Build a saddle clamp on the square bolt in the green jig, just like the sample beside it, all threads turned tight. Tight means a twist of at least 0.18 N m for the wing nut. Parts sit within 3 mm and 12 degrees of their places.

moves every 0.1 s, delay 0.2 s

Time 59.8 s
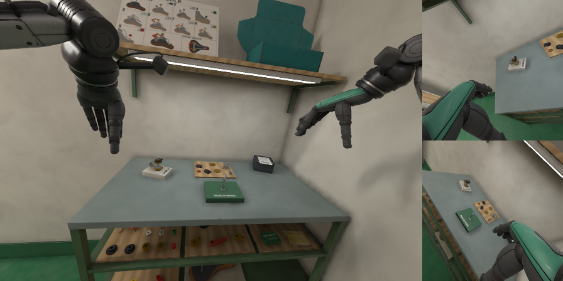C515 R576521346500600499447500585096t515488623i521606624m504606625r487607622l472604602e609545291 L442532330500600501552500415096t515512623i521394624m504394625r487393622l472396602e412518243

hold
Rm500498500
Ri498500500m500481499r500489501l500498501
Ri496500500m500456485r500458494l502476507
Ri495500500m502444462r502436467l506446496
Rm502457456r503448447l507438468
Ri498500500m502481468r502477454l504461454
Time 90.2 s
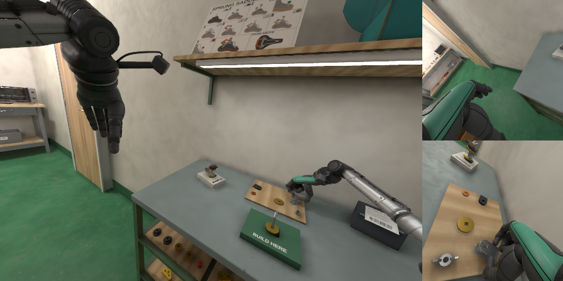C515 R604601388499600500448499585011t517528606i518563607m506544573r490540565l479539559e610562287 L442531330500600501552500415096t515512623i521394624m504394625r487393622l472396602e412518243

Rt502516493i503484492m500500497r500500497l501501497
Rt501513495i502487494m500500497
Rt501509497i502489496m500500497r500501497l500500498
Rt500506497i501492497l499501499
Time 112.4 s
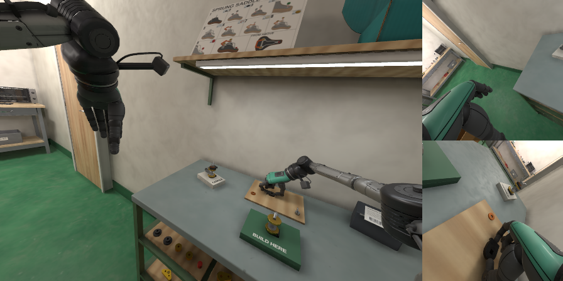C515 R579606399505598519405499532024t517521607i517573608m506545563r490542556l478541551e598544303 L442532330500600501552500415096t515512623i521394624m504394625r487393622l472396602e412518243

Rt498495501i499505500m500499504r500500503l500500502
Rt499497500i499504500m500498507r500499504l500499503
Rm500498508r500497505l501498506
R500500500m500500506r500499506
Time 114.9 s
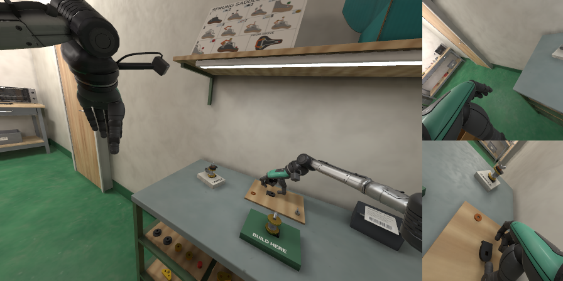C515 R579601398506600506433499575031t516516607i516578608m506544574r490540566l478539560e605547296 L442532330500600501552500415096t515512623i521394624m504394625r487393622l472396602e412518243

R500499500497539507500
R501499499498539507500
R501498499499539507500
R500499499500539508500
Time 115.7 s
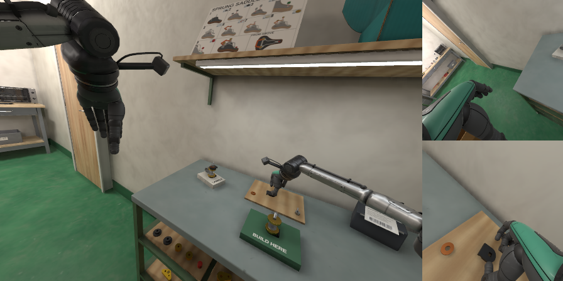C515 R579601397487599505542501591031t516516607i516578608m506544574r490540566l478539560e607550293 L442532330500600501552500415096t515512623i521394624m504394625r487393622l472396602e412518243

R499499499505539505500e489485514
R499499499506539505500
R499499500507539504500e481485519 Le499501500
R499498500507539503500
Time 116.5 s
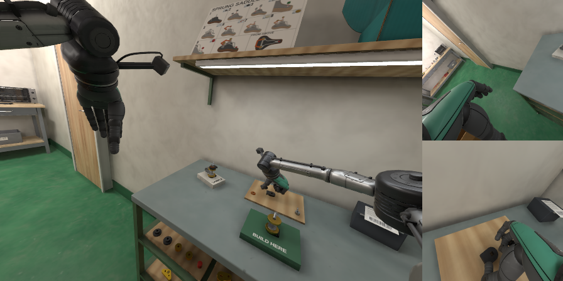C515 R579600398500594534600501498031t516516607i516578608m506544574r490540566l478539560e592538308 L442532330500600501552500415096t515512623i521394624m504394625r487393622l472396602e412518244

R499498500504520499500
R500499499501507500500
hold
R501499500500500500500
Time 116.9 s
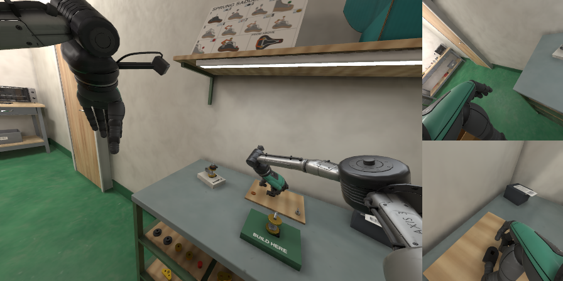C515 R579600398513592537594501467031t516516607i516578608m506544574r490540566l478539560e582536313 L442532330500600501552500415096t515512623i521394624m504394625r487393622l472396602e412518243

hold
R500502500
R500510499500504500500
R500518499500508500500
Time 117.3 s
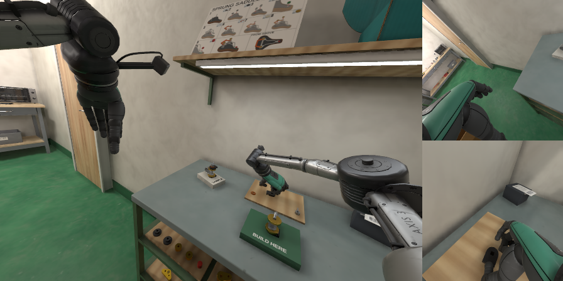C515 R579600398513592537594501466031t516516607i516578608m506544574r490540566l478539560e582536314 L442532330500600501552500415096t515512623i521394624m504394625r487393622l472396602e412518243

R500516500500506500500
R500509500e494500503
R501505499e497497501
R500503499
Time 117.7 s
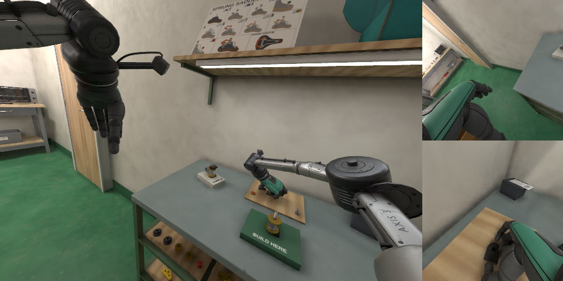C515 R579607397516592536591500459031t516516607i516578608m506544574r490540566l478539560e578538316 L442532330500600501552500415096t515512623i521394624m504394625r487393622l472396602e412518243

R500503499
R500501500
hold
Rt500502499i501498500
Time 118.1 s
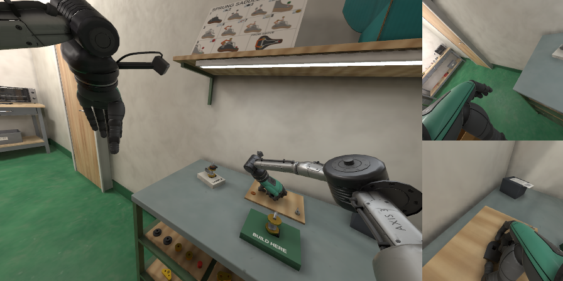C515 R579608398516592536591501459030t516516607i516578608m506544574r490540566l478539560e577537316 L442532330500600501552500415096t515512623i521394624m504394625r487393622l472396602e412518243

Rt500505499i501495500
hold
Rt500505500i500495500
Ri500495500
Rt500502500i500496499l500500499
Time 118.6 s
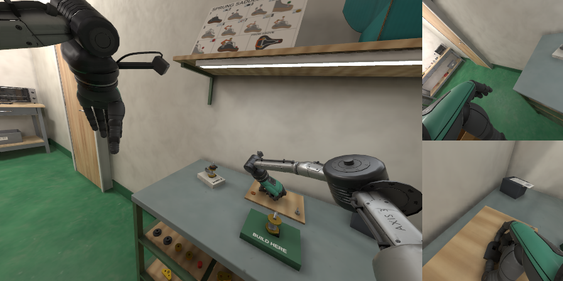C515 R579608398516592536591500459024t516520606i517574608m506544574r490540566l478539560e577537316 L442532330500600501552500415096t515512623i521394624m504394625r487393622l472396602e412518243

Rt501510497i502489495m500500497r500500497l501501498
Rt501518494i503482491l501500497
Rt502521493i504481491m500500497r500500497l501501497
Rt502522492i504479490m500500497r500500497
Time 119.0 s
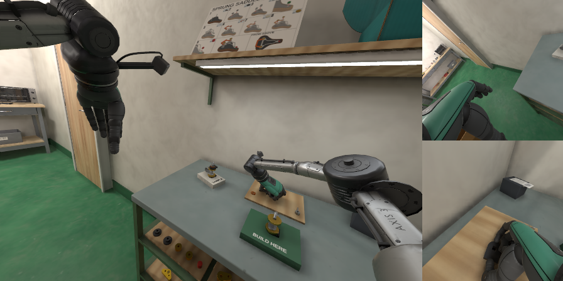C515 R579608398516592536591500459022t517521607i517572607m506544572r490540564l479539558e577537316 L442532330500600501552500415096t515512623i521394624m504394625r487393622l472396602e412518243

Rt502523491m500500497r500500497l501500497
Rm500500497r500500497l500500498
Rt502518493i503482493m500500497r500500497l500500498
Rt501514495i502486495m500500497r500500497l500500498
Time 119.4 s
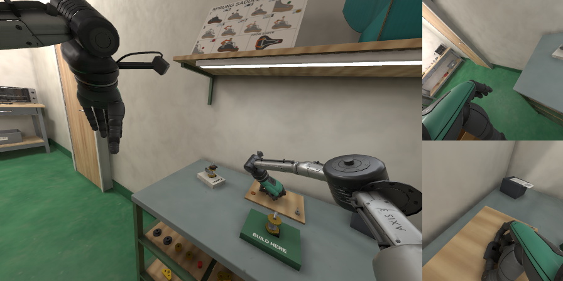C515 R579608398515592536591501459022t517521607i517572607m506544568r490540561l479539555e577537316 L442532330500600501552500415096t515512623i521394624m504394625r487393622l472396602e412518244

R500499500t500510497i501489497m500500497l500501498
R500498500m500500497r500501497l500501498
R500494500m500500497
R500490499500498500500
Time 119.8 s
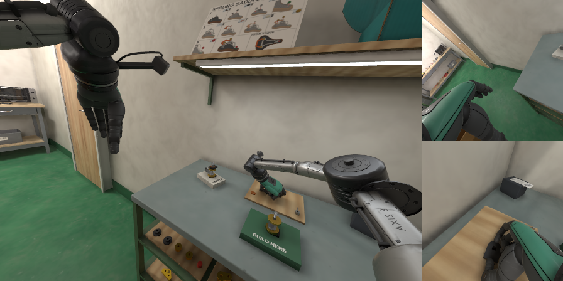C515 R579608398516592536591500459022t517521607i517572608m506544565r491540558l479540552e577537316 L442532330500600501552500415096t515512623i521394624m504394625r487393622l472396602e412518243

R500483496500486500500t501511496i502489496m500501499r499501499l500501499
R499476492500472500500t501512496r499502499
R498475486500464500500t501514495i502487495
R495479482500461501500t501516494i502484493
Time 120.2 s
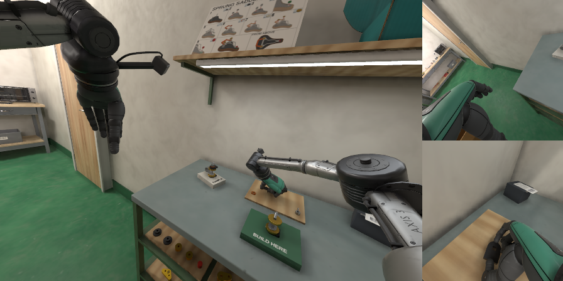C515 R579600396508592538598500479022t516521607i517572608m506545563r490542556l478541551e588535310 L442532330501600500552500415096t515512623i521394624m504394625r487393622l472396602e412518243

R493484482500460501500t501518493i503482492
R492487482500460500500t502521492i504481491e537562456
R492489481500461500500t502523491i504479490e524560458
R495489481501461499500
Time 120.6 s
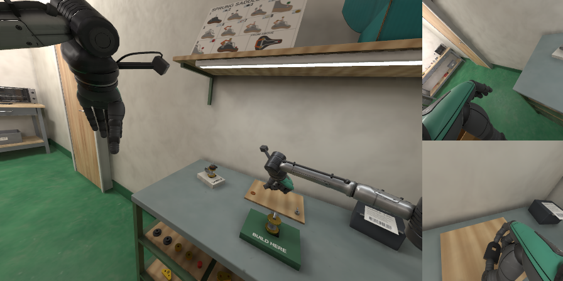C515 R575592389483592536593502538022t516521607i517572608m506545563r490543556l478542551e608553292 L442532330500600501552500415096t515512623i521394624m504394625r487393622l472396602e412518244

R495490481501460500500
R495491481500460500500
R495492481500460500500
R494493481500460500500
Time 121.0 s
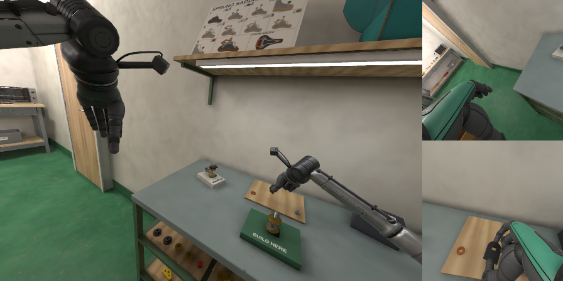C515 R573588380466591522556501583022t516521607i517572608m506545563r490543556l478542551e613571277 L442531330500600501552500415096t515512623i521394624m504394625r487393622l472396602e412518244

R493493481500460500500
R492493480500460500500
R492494480500460500500e500497504
R492495479500460500500e500492508
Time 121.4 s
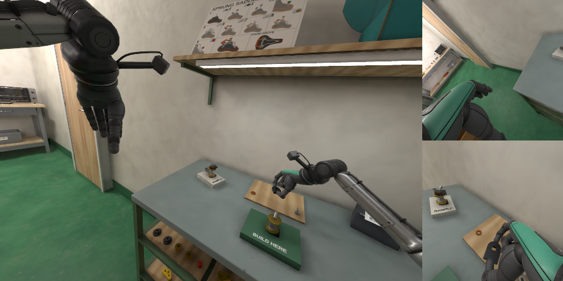C515 R569584371459591500500500600022t516521607i517572608m506545563r490543556l478542551e612576273 L442532330500600501552500415096t515512623i521394624m504394625r487393622l472396602e412518243

R491495478500460500500
R490495477500460500500
R490496475499460499500
R489496474499461499500
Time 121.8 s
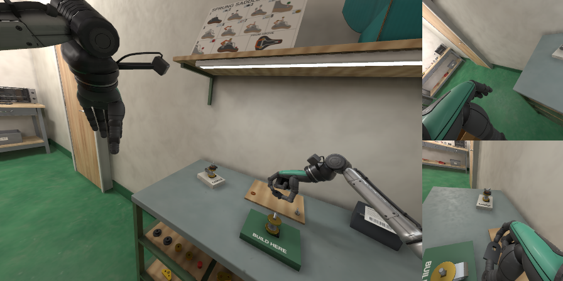C515 R566583360465591478444499583022t516521607i517572608m506545563r490543556l478542551e612573278 L442532330500600501552500415096t515512623i521394624m504394625r487393622l472396602e412518244

R489497472499470499500
R490498473499482500500
R494499482499491500500
R498499493
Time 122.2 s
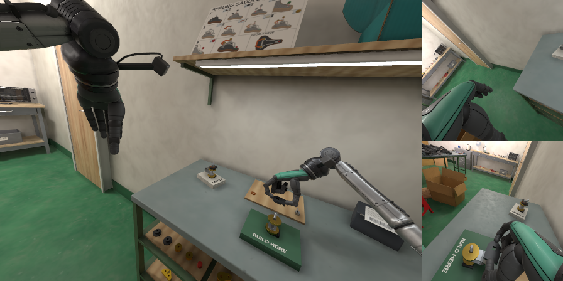C515 R562581348478591466414499552022t516521607i517572608m506545563r490543556l478542551e611571281 L442532330500600501552500415096t515512623i521394624m504394625r487393622l472396602e412518243

hold
hold
R496500493499500499500
R492500486499501498500
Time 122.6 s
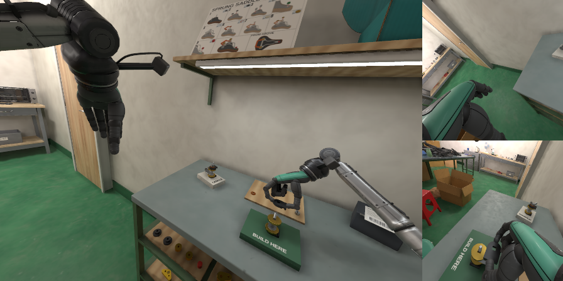C515 R561581347479591465413499549022t516521607i517572608m506545563r490543556l478542551e611571281 L442532330500600501552500415096t515512623i521394624m504394625r487393622l472396602e412518243

R491502484499501498500e502505492
R492503486499500498500
R495504492499500499500
R498504498
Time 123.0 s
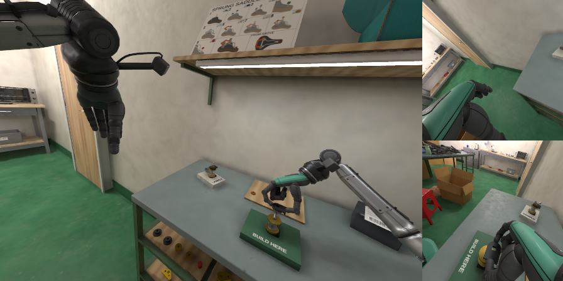C515 R558582342482591463413502550022t516521607i517572608m506545563r490543556l478542551e611573278 L442532330500600501552500415096t515512623i521394624m504394625r487393622l472396602e412518244

R500506500
R500506500
R500504499
hold
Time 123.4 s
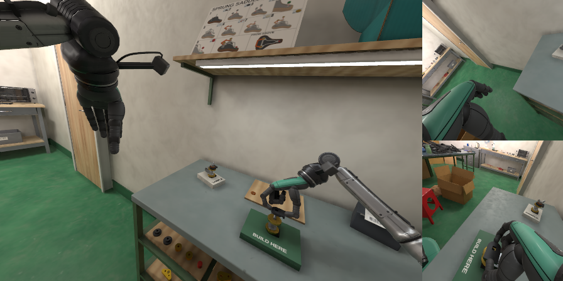C515 R558584340482591463413503550022t516521607i517572608m506545563r490543556l478542551e612574276 L442532330500600501552500415096t515512623i521394624m504394625r487393622l472396602e412518243

hold
R500499500
R500500500
R500505500
R500510500501500501500
R500511500
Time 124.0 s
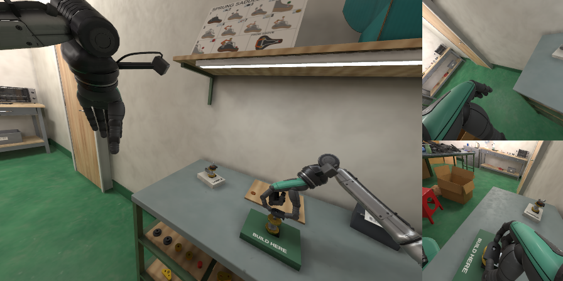C515 R558585340482591463413503550022t516521607i517572608m506545563r490543556l478542551e612575276 L442532330500600501552500415096t515512623i521394624m504394625r487393622l472396602e412518243

R500509500t501518493i503484493
R500505500t500506498i501494498
Rt500499500i500501500
Rt500498500
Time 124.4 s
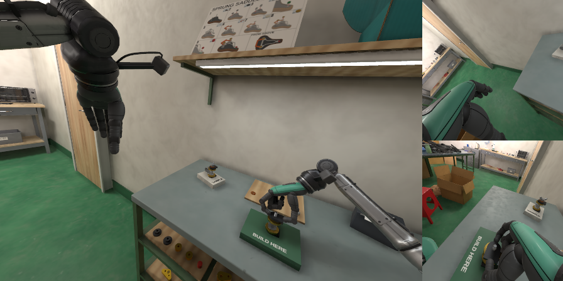C515 R557590340481591464413502550022t516521607i517572608m506545563r490543556l478542551e611577275 L442532330500600501552500415096t515512623i521394624m504394625r487393622l472396602e412518243

Rt500498500i500502500
Rt498497500i499502500
Rt498496501i499505500m500500502r500499501l500499501
Rt499497500m500499506r500497503
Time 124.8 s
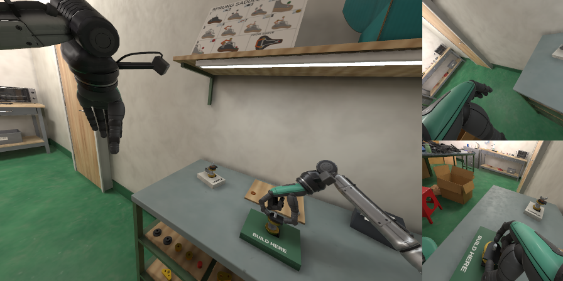C515 R558590340481591464413502550026t516518607i517574608m506545563r490543556l478542551e611577275 L442532330500600501552500415096t515512623i521394624m504394625r487393622l472396602e412518243

Rt501499500m500498507r500498506l501498505
Rm500499507l501499504
Rm500500506r500500503l501498504
Rr500500502l500499504
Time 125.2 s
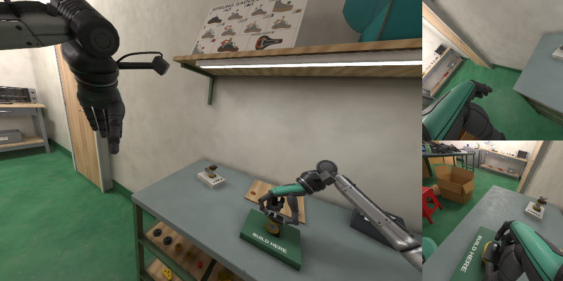C515 R558590340481591464413502550030t516516607i516578608m506543570r490540561l479540555e611577275 L442532330500600501552500415096t515512623i521394624m504394625r487393622l472396602e412518243

Rr500500502l500500504
Rm500500501r500500502
Rr500500502
R500497500t500501499i500498499r500500503
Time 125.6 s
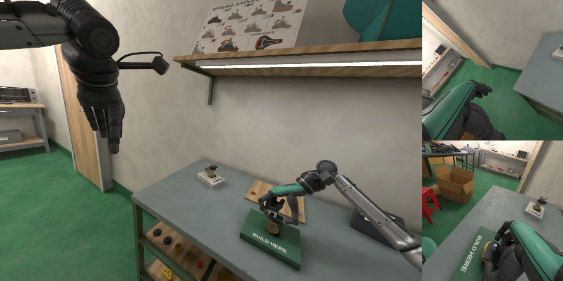C515 R558590340481591464413502550030t516516607i516578608m506544574r490540564l478539559e611577275 L442532330500600501552500415096t515512623i521394624m504394625r487393622l472396602e412518243

R500483500t501504499i501496500r500500502
R500471504500502500500
R501475523500510500500t501505500i501495500
R501488545500519500500t500504500i500495500
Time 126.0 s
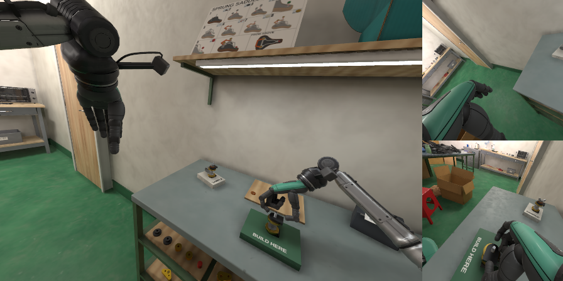C515 R558583341481591464414502551026t517519606i517575608m506543574r490540566l478539560e611575277 L442532330500600501552500415096t515512623i521394624m504394625r487393622l472396602e412518243

R501501556500525500500e500477516
R501510559501528501500e500479513
R501516558502530501500t500501500i500499500
R501518557502530500500
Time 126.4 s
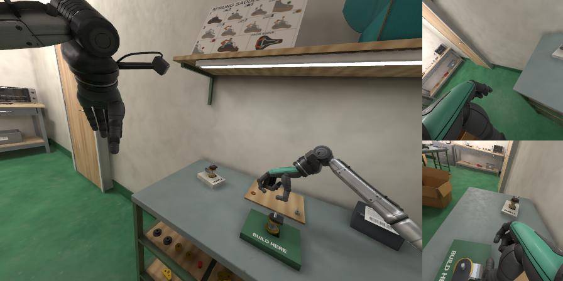C515 R557582363469591472435502576019t517523607i517570608m506543574r490540566l478539560e611565284 L442532330500600501552500415096t515512623i521394624m504394625r487393622l472396602e412518243

R501522556502529500500t500499499i500498499
R501526553502526500500t500504499i501493498m500500498r500500498l501500498
R500529542501518500500t500501500i500501500m500500501r500500501l501500500
R500528528501511500500i500502501m500500501r500500501
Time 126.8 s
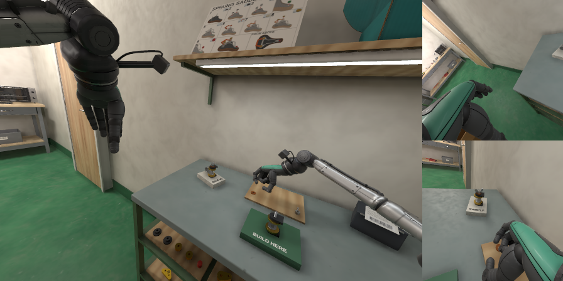C515 R556591387460591487471501596017t517523606i517568607m506543574r490540566l479539559e609554291 L442531330500600501552500415096t515512623i521394624m504394625r487393622l472396602e412518243

R501519515m500500501r500500501
hold
R501501500501501500500
hold
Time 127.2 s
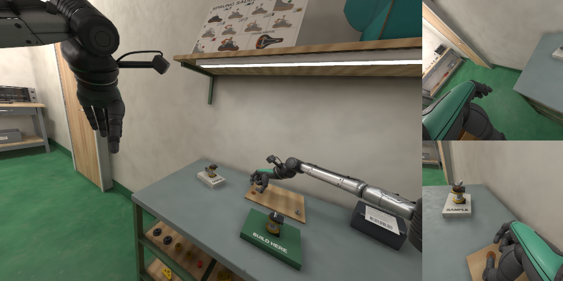C515 R556599395459591490480501598017t517524606i517570608m506543574r490540566l479539560e605546296 L442531330500600501552500415096t515512623i521394624m504394625r487393622l472396602e412518243

hold
R500510500
R500519500
R500517500
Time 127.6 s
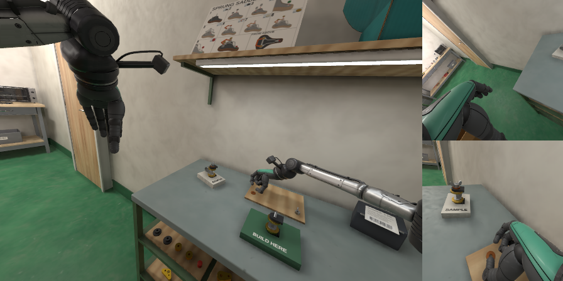C515 R556600395459591491481501598017t517524606i517570608m506543574r490540566l479539560e605547296 L442531330500600501552500415096t515512623i521394624m504394625r487393622l472396602e412518243

R500509500
R500505500
R500504499
R500503499
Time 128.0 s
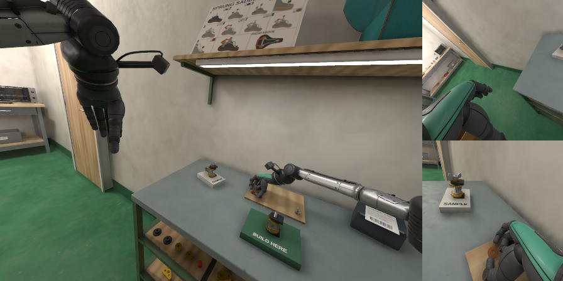C515 R556606395459591491481501598017t517524606i517570608m506543574r490540566l479539560e605546297 L442531330500600501552500415096t515512623i521394624m504394625r487393622l472396602e412518243

R500501500
hold
Rt501503500i500497500
Rt501505500i501495500
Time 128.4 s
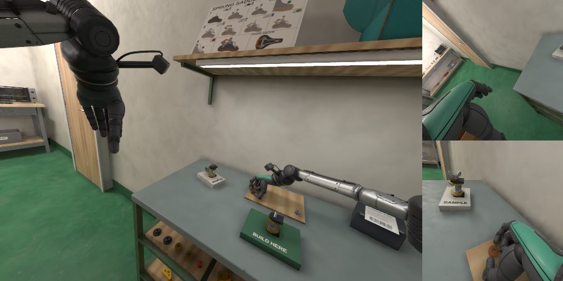C515 R556607395459591491481501598017t517524606i517570608m506543574r490540566l479539560e604546297 L442531330500600501552500415096t515512623i521394624m504394625r487393622l472396602e412518244

Ri500495500
Ri500495500
Ri500495500
Rt500501500i501495500
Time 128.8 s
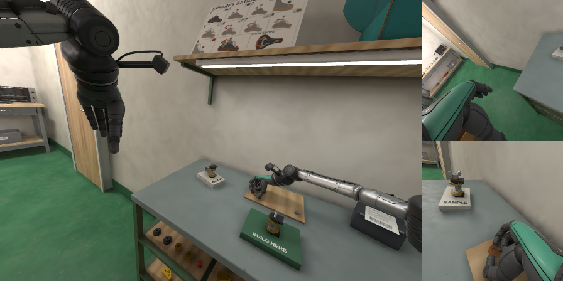C515 R556607395459591491481501598010t518529606i518564608m506543574r490540566l479539560e604546297 L442531330500600501552500415096t515512623i521394624m504394625r487393622l472396602e412518243

Ri501497500
Ri500498499
Rt500503498i501497497m500500497r500500497l500500498
Rt500505497i501495496
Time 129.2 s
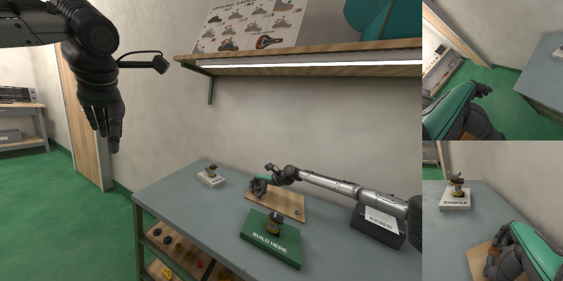C515 R556607395459591491481501598009t518529607i518562609m506543574r490540566l479539560e604546297 L442531330500600501552500415096t515512623i521394624m504394625r487393622l472396602e412518243

Ri501494497m500500497r500500497l500500497
Rt499504498i500494498m500500497r500500497
Rt499502499i500495499m500500497r500500497l501500498
Rm500500497r500500497l500500498
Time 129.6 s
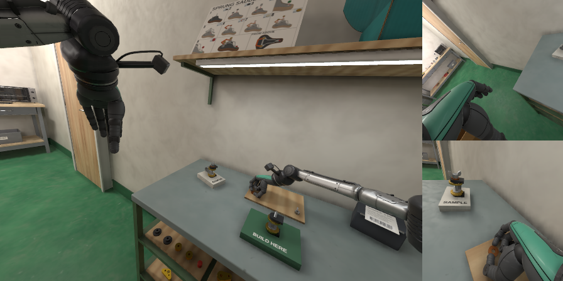C515 R556607395459591491481501598008t518530606i518563608m506543570r490540563l479539557e604546297 L442531330500600501552500415096t515512623i521394624m504394625r487393622l472396602e412518243

Rm500500497r500501498l500501498
Rm500501498
R500499500
R500498500
R500495500
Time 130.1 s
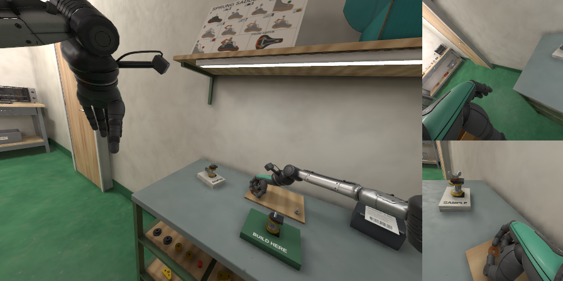C515 R556606395459591491481501598008t518530607i518562608m506544567r490541560l479540554e604546297 L442531330500600501552500415096t515512623i521394624m504394625r487393622l472396602e412518243

R500489498
R500477492501496500500
R500467482500491500500
R501464467500486500500r500501500e513530479
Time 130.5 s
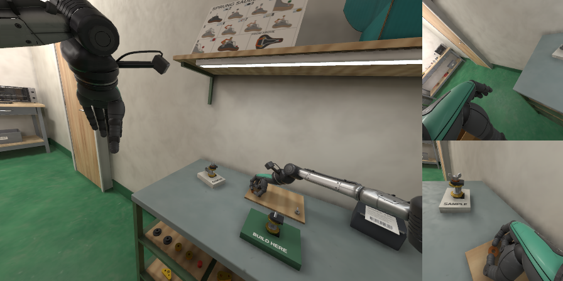C515 R556603395459591491480501598008t518530607i518562609m506544566r490541560l479540554e606548295 L442531330500600501552500415096t515512623i521394624m504394625r487393622l472396602e412518243

R502466453500483500500t499503498i501494497r500501499l500500499e511539477
R504472444499481500500m500500499r500501498e509539473
R504478441499480500500t499504498i501493497m500500498l500501498e505534476
R504484439499480500500t500505497m500500497r500501498e503531475
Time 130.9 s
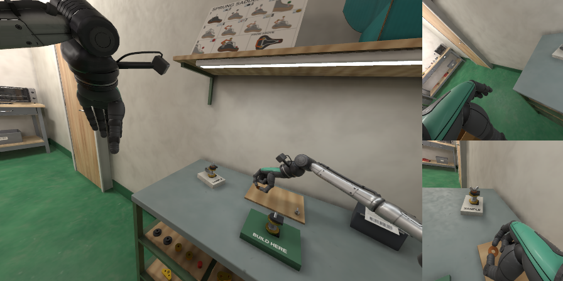C515 R557588379462591485460499592008t518530607i518562609m506544566r490541559l478541554e611564285 L442532330500600501552500415096t515512623i521394624m504394625r487393622l472396602e412518244

R503487439499482500500i502492496l500501498e502527475
R503492446499487500500r499501498e501522476
R502495457499492500500m500501499
R501498475i501492496
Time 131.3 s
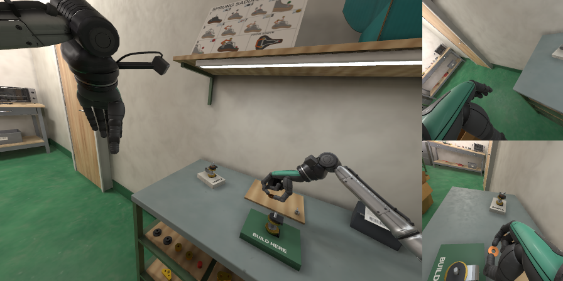C515 R560582353468592476438499579008t518530607i518562609m506544564r490542557l478542552e612576274 L442532330500600500552500415096t515512623i521394624m504394625r487393622l472396602e412518243

R500499491498498500500
Ri501493496
Rt499502498i500495497
R499500499i500496498m500499502r500500501l501500501
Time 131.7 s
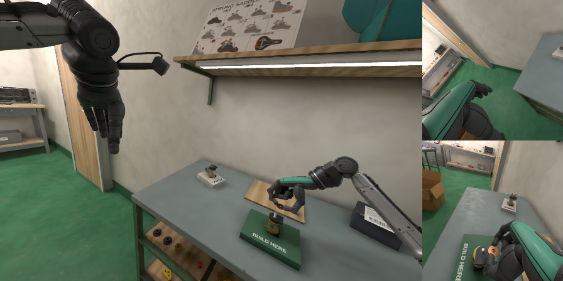C515 R561581345469591474435500576009t518530607i518562609m506545563r490543556l478542551e612579271 L442532330500600501552500415096t515512623i521394624m504394625r487393622l472396602e412518244

R495500496m500499503r500499502l501499502
R491501493499500501500
R489502492i501495498m500500502r500499502
R490504492499500501500
